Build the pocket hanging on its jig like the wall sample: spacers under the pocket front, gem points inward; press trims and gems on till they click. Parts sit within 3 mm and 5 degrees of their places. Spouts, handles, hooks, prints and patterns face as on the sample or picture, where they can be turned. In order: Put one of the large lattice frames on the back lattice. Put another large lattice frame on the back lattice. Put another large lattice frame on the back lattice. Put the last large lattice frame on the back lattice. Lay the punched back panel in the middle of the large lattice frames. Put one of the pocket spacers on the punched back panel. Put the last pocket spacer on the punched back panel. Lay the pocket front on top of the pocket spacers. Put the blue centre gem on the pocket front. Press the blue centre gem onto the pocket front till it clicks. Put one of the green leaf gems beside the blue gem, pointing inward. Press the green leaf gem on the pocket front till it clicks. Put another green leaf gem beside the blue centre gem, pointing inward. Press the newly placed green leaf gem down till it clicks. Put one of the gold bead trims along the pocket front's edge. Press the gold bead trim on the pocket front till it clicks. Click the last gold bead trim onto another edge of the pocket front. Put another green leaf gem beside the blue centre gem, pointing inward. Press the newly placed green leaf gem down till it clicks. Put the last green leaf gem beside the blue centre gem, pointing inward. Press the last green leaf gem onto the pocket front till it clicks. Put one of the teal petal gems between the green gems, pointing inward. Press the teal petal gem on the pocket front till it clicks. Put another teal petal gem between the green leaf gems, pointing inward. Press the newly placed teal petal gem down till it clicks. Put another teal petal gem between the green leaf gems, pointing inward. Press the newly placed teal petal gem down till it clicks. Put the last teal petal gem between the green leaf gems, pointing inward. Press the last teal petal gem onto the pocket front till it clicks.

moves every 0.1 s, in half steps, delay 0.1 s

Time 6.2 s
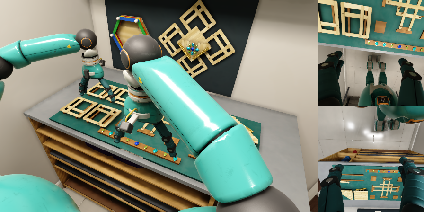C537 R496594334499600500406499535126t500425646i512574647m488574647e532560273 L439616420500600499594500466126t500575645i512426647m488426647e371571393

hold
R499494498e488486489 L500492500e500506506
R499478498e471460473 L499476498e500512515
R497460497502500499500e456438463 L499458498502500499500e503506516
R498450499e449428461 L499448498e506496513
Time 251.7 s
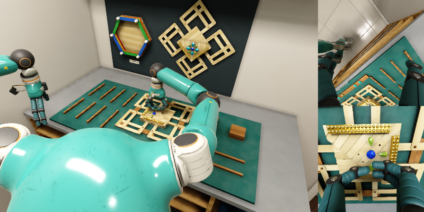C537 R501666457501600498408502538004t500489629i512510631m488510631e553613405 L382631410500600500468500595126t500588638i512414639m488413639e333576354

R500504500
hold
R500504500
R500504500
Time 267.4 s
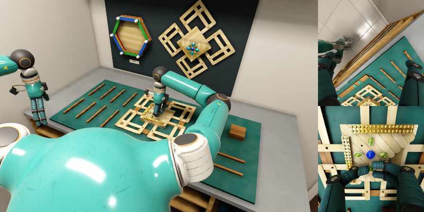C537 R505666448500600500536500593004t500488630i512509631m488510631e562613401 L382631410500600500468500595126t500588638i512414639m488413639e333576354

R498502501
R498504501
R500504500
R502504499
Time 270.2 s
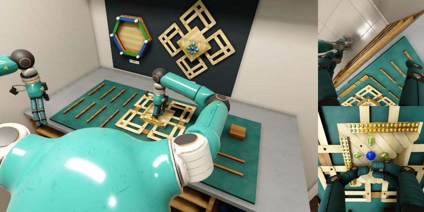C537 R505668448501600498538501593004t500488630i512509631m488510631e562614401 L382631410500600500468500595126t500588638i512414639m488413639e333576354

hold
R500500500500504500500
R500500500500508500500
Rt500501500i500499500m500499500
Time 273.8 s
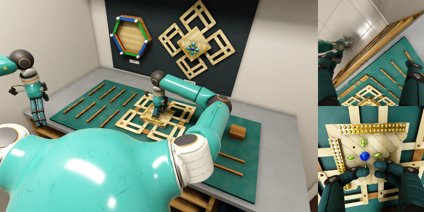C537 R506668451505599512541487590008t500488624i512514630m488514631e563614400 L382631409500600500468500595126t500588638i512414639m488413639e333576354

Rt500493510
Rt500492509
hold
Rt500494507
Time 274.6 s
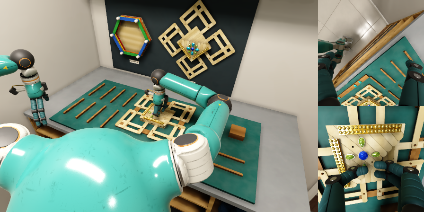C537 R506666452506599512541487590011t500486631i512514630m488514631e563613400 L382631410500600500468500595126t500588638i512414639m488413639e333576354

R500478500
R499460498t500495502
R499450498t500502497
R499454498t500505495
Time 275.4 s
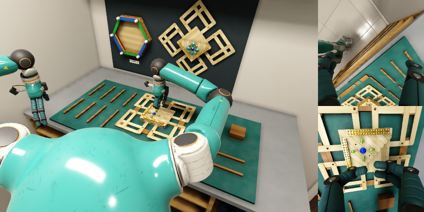C537 R506653452506599512541487590013t500484630i512514630m488514631e562608401 L382632410500600500468500595126t500588638i512414639m488413639e333576354

hold
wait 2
B500502497
B500507490
B501513480
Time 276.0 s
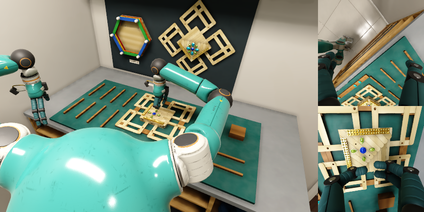C537 R506653451506599512541487590012t500484630i512514630m488514631e562607401 L383631410500600500469500595126t500588638i512414639m488413639e333576355

B502520471
B502525464
B503529458
B503532453
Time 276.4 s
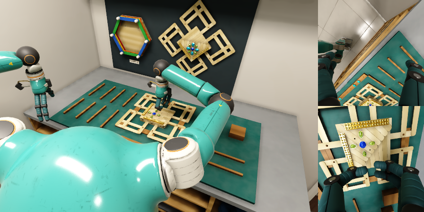C537 R510653448507599511550487586012t500484630i512514630m488514631e561607394 L383632419500600500478500597126t500588638i512414639m488413639e329576366

B503534450
B503534449
B504533450
B504532452
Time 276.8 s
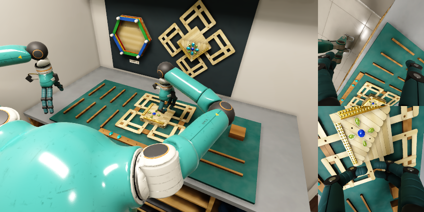C537 R516653442509599510562487577012t500484630i512514630m488514631e558607381 L385632432500600500493500600126t500588638i512414639m488413639e324576388

B503530456
B502526462
B502520469
B501515477
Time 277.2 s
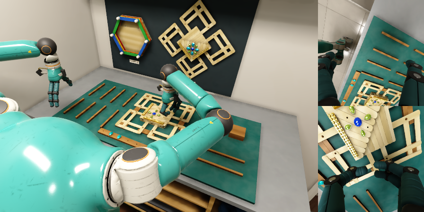C537 R519653437510599509571487570012t500484630i512514630m488514631e554607369 L389632442500600500504500600126t500588638i512414639m488413639e323576408

B501509487
hold
hold
hold
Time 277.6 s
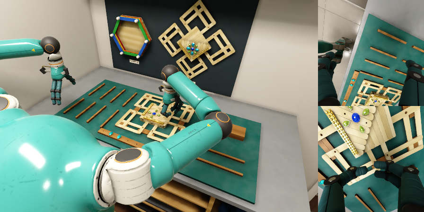C537 R520653435510599508574487566012t500484630i512514630m488514631e552607366 L390632446500600500509500600126t500588638i512414639m488413639e323576415

hold
hold
hold
hold
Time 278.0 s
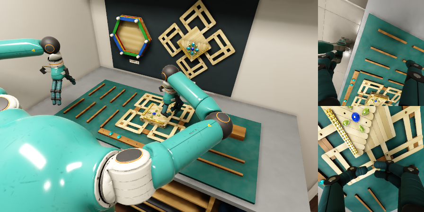C537 R521653434510599508574487566012t500484630i512514630m488514631e552607366 L391632446500600500509500600126t500588638i512414639m488413639e323576415

R500490500
R500482497500498500500t500497500i500504501m500504500
R501482480500484500500i500504501
R502488460499468502500i500503500
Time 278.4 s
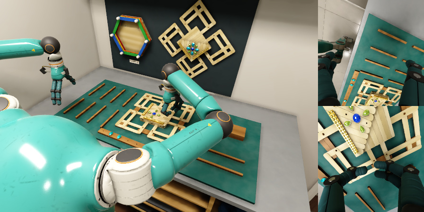C537 R521651434510599508573487567013t500484630i512514630m488514631e552607366 L391632446500600500509500600126t500588638i512414639m488413639e323576415

R505500439497448503500
R506512421495432503500
R504518417493424502500
R503518422493420502500
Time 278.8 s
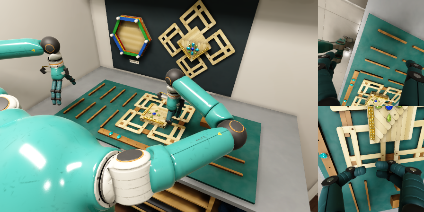C537 R522652419504600509538490592019t500481630i512517631m488518631e559607355 L391632446500600500509500600126t500588638i512414639m488413639e323576415

R504518424492420501500
R504518427493420499500e523490441
R502518426493420499500e521486441
R503518422491420498500
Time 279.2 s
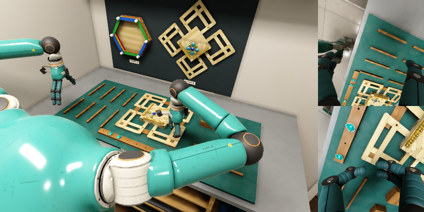C537 R522655403500600505479495598019t500481630i512517631m488518631e566606341 L391632446500600500509500600126t500588638i512414639m488413639e323576415

R504518417493424496500
R503522419494432498500
R502532436496450499500
R502538457497472497500
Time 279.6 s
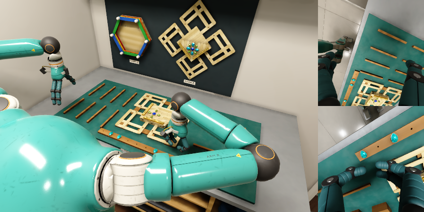C537 R523660385500600500432500573019t500481630i512517631m488518631e569603328 L391632446500600500509500600126t500588638i512414639m488413639e323576415

R502534479498488499500
R501524493
R500512500
R499504502
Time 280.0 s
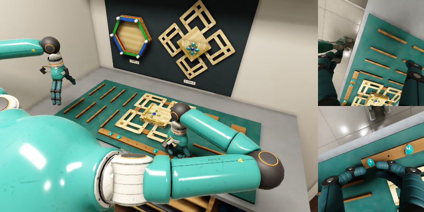C537 R523666381500600499426501567019t500481630i512517631m488518631e570604323 L391632446500600500509500600126t500588638i512414639m488413639e323576415

hold
R500500500
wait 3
R500506500
R500512497
R498516496
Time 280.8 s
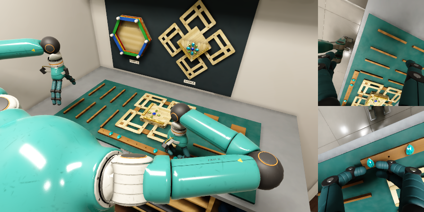C537 R523667381500600499426501567019t500481630i512517631m488518631e570605323 L391632446500600500509500600126t500588638i512414639m488413639e323576415

R498518496
R498516499
R500512500
R500508500
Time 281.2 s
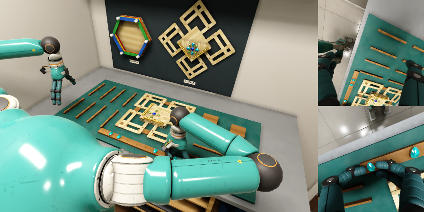C537 R523671381500600499426501567019t500481630i512517631m488518631e570606323 L391632446500600500509500600126t500588638i512414639m488413639e323576415

hold
R500500500
Rt500506500i500496500m500495500
Rt500507500i500495500
Rm500494499
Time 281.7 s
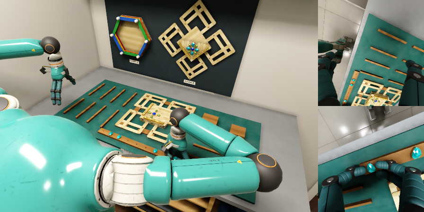C537 R523671380500600499426501567018t500482630i512517631m488517631e569607323 L391632446500600500509500600126t500588638i512414639m488413639e323576415

Rt500504499i500495500m500494499
Rt500499499i500495500m500499499
Ri500498500
Rt500502498i500499499m500497498
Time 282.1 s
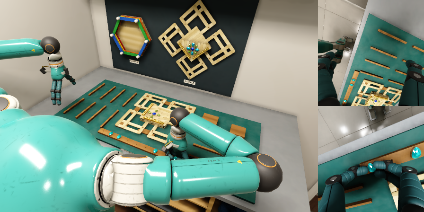C537 R523671380500600499426501567010t500486631i512512631m488514632e570607323 L391632446500600500509500600126t500588638i512414639m488413639e323576415

Ri500501499
Ri500500499
hold
hold
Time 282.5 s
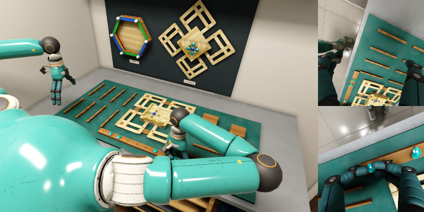C537 R523671380500600499426501567010t500485630i512511630m488514631e570607323 L391632446500600500509500600126t500588638i512414639m488413639e323576415

R500494500
R500488500
R500482500500498500500
R499474502
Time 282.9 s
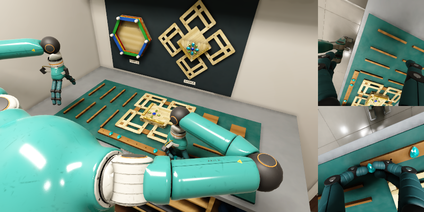C537 R523670380500600499426501567010t500485630i512511630m488514631e570606323 L391632446500600500509500600126t500588638i512414639m488413639e323576415

R498456506500494500500
R494446519499488502500
R482460553499482502500
R469484586500476500500
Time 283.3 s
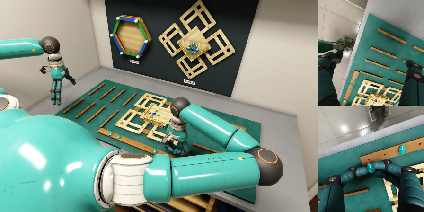C537 R522660384500600499421500562010t500485630i512511630m488514631e569603325 L391631446500600500509500600126t500588638i512414639m488413639e323576415

R462496604500472500500e470530610
R462500607500470500500e461520608
R462500607501468498500
R462500607501466498500
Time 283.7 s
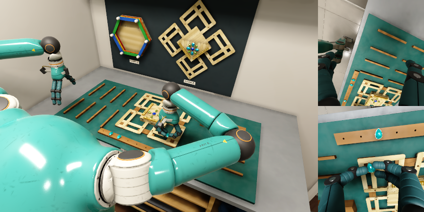C537 R514659406500600498410501543010t500485630i512511630m488514631e563609347 L391632446500600500509500600126t500588638i512414639m488413639e323576415

R462498607503466500500
R462500607503468500500
R462500607503470500500
R462498607503472500500
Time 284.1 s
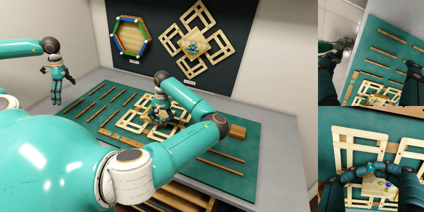C537 R505659429500600498402501520010t500485630i512511630m488514631e550611368 L391632446500600500509500600126t500588638i512414639m488413639e323576415

R463500605503474500500
R464502598503478500500
R473512579503484500500
R481522557503490500500
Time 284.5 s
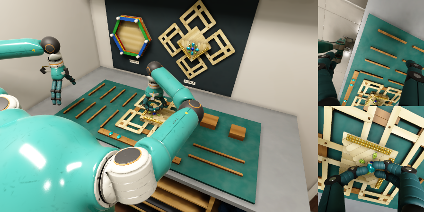C537 R497660451500600498400500501010t500485630i512511630m488514631e532609384 L391632446500600500509500600126t500588638i512414639m488413639e323576415

R491526532
R498522512
R500514503
hold
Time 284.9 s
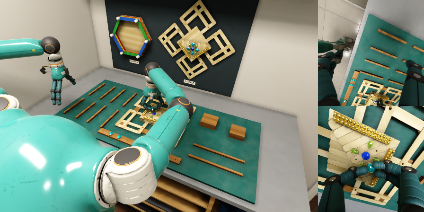C537 R495665457500600499400500498010t500485630i512511630m488514631e524610388 L391632446500600500509500600126t500588638i512414639m488413639e323576415

hold
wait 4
R501500498
R503500500498498499500
R503502500
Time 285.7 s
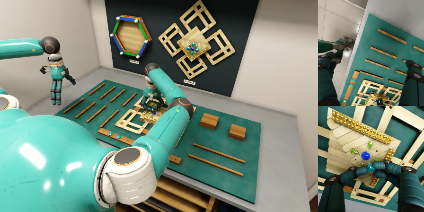C537 R495665457500600499400500499010t500485630i512511630m488514631e524610388 L391632446500600500509500600126t500588638i512414639m488413639e323576415

hold
R501504498
hold
R500504500
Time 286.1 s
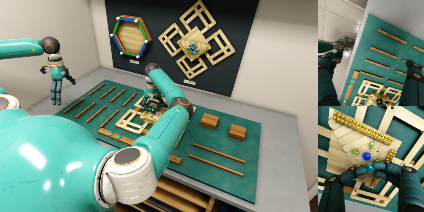C537 R496665457501600499400501498010t500485630i512511630m488514631e524610388 L391632446500600500509500600126t500588638i512414639m488413639e323576415

hold
R500504500
hold
R500504500
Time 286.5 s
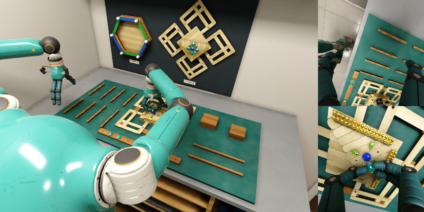C537 R496666457501600499400501498010t500485630i512511630m488514631e524611388 L391632446500600500509500600126t500588638i512414639m488413639e323576415

hold
R500504500
R500500500
hold
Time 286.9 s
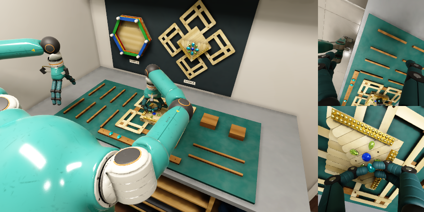C537 R496667457501600499400501498010t500485630i512511630m488514631e524611388 L391632446500600500509500600126t500588638i512414639m488413639e323576415

hold
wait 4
R500498500t500502499m500498499
Rt500501500m500499500
Rt500499500i500501500m500501500
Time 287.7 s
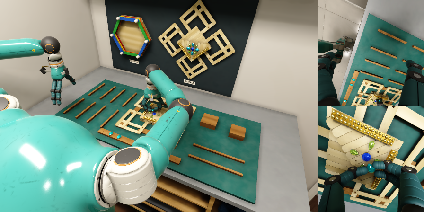C537 R496667457501600499400501498010t500485630i512511630m488514631e524611388 L391632446500600500509500600126t500588638i512414639m488413639e323576415

Rt500497500i500503500m500502500
Rm500503500
Rt500498500i500504501m500501500
hold
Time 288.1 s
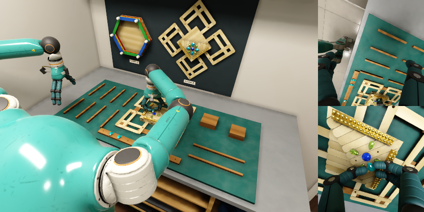C537 R496666457501600499400501498014t500483630i512513630m488516631e524611388 L391632446500600500509500600126t500588638i512414639m488413639e323576415

hold
Ri500501500
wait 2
R500498500
R500496500t500501499m500500499
R499496502499500502500
